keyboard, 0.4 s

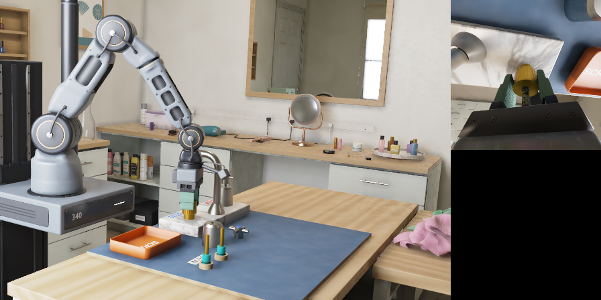R -81 383 1476, 1 100 0, -18 0 -98, 39. Base. Camera 470, 1 15 99, 100 -5 0

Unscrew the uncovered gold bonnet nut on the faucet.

> e45 z15
